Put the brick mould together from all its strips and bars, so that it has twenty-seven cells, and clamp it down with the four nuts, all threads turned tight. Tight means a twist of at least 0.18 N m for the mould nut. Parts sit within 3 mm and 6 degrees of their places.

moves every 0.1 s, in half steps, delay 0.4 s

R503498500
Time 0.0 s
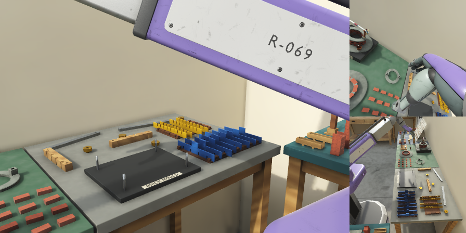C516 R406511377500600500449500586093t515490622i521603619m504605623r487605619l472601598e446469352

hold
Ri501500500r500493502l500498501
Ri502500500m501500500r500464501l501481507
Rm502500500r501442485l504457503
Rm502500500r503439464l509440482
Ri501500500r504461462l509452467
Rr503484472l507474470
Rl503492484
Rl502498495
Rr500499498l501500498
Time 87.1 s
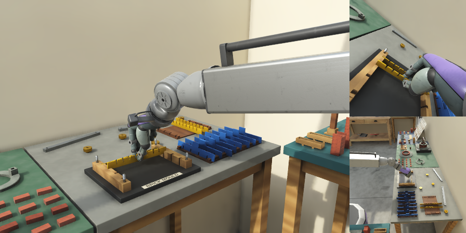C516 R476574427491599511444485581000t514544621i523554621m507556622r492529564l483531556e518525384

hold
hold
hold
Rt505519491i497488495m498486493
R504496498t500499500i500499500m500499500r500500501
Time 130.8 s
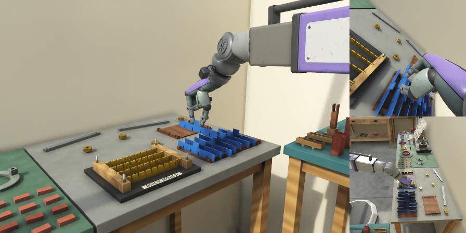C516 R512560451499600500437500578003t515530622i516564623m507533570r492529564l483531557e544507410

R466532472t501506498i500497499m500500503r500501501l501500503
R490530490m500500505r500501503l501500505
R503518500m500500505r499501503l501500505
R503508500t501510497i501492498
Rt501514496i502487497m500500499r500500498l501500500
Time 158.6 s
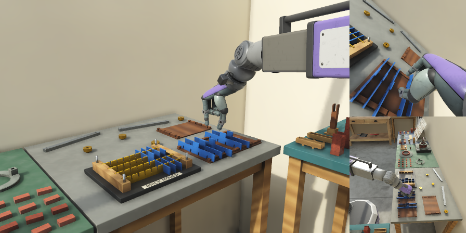C516 R528565465499600500437500577017t515522622i515572623m506536586r492532578l481532570e556512421

R504502501
hold
hold
hold
hold
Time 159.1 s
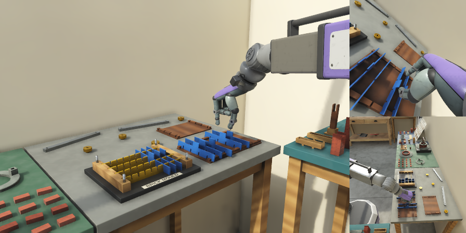C516 R536567472500600500437500578017t515522622i515572623m506536586r492532578l481532570e563514428

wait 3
R500514497t500504500i501492499
R500530497t500506500i501491499
R501536498
R501528498t500505500i500499500
R501516498t500504500i499502501
Rt500501499i499503500
Rt500505498i500497499m500499498r500499498l501500499
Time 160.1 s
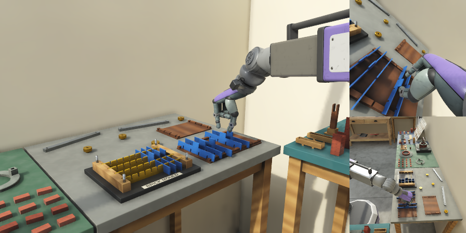C516 R536571471500600500437500578011t515525622i516566623m506536586r492532578l481532570e563517428

Rt501506498i501494499m500498496r500499496l502499496
Rt501508498i501492499m500498496
Rm500498496r500499496l502499496
Rm500498496r500499496l502499496
Rm500499496r500499496
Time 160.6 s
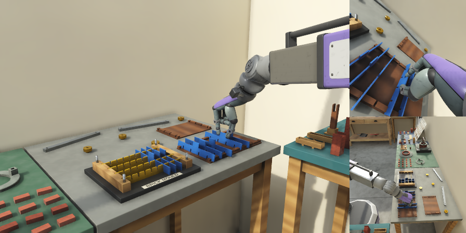C516 R536575471500600500437500578008t515529622i515567623m506536586r492532578l481532570e563520428

R501496498t501509498i501492499m500499496r500499496l501500496
R501482498t501513496i502489497m500499496r500499496
R501466498i502488498m500499496r500499496l501500497
R501446498t501515496i502486497m500499496r500499496l500500497
R501436498m500499496r500499496
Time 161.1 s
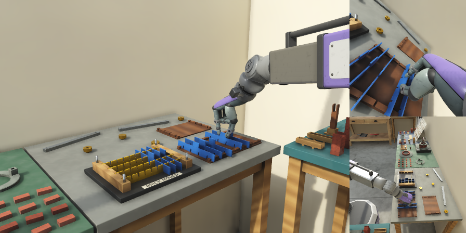C516 R536575471500600500437500578004t515530621i515565623m506533580r492530572l483531564e563520428

R503442500
R502460501m500500497r499500497l501500499
R500480500
R500490500t502513495i502488497m500501498
R501496498
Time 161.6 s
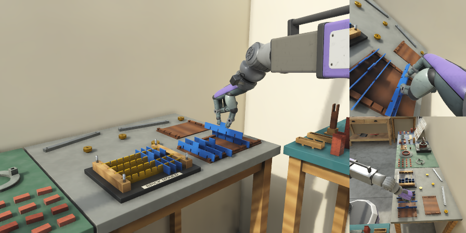C516 R536565471500600500437500578002t515531622i516565623m507532574r492528567l483530558e563512428

Rt501512496i501489498r500501498
Rt501513496i501486497
Ri502485497
R500498497
R487498488501498498500t502514495
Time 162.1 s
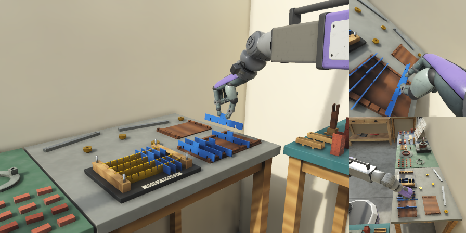C516 R536560471500600500437500578002t515532622i516565623m507532571r492528565l483530557e563507428

R470498473502498497500i502488497
R448498453504500495500t501513496i501490498
R429498439505500494500t501512496i501492498
R419498429505500494500t501511497
R414498425506500495500i501493499
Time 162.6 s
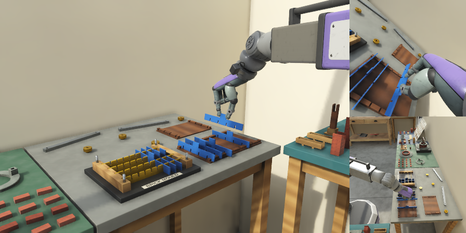C516 R535560470500600500437500577003t515530622i516564622m507532570r492529564l483530557e562508427

R414498425506500495500i501492499
R411498423506500495500
R412498424505500494500
R414498425505500494500
R411498425505500494500
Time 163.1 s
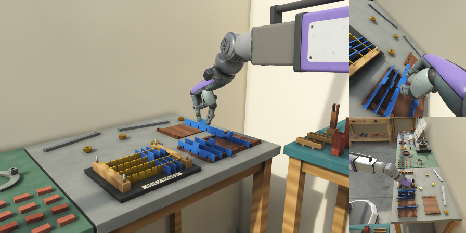C516 R517560455506600504437500577003t515530622i516564623m507532570r492529564l483530557e545507411

R413502427504500495500
R422512434504500495500
R437522445505500496500
R464530465
R488532486
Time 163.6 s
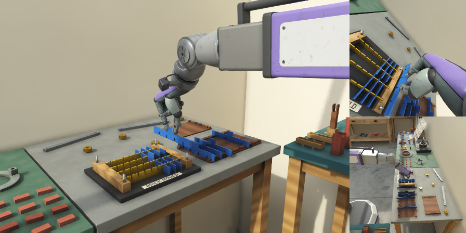C516 R493560436512599510437500578003t515530622i516564623m507532570r492529564l483530557e524507393

R501520498
R503508502
hold
hold
R503498500
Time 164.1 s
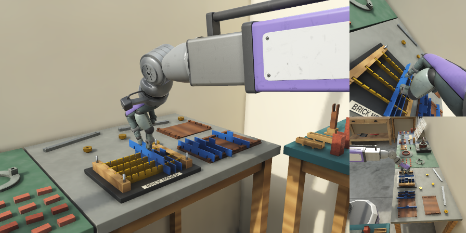C516 R480565425515598513437499578003t515530622i516564623m507532570r492529564l483530557e511513382

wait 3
Rt502511496i501493499
hold
R504498501
Rt501514495i501490498
Rt501516495i501488498
Ri502487497
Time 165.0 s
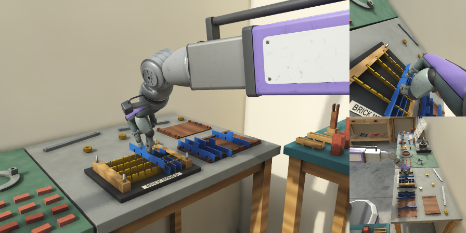C516 R480567425515598513437499578003t515530622i516564623m507532570r492529564l483530557e511514383

hold
R502500501501496498500
R502504501
R503510500
R501512498
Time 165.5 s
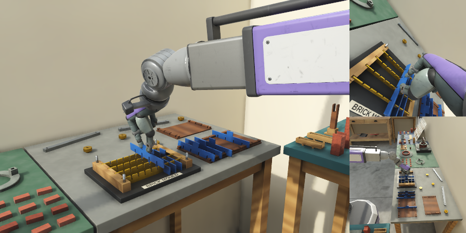C516 R480567425515598513437499578002t516531622i515565623m507532570r492529564l483530557e512514383

R501512498
R503510500
R503508500
R503508500
R503510500
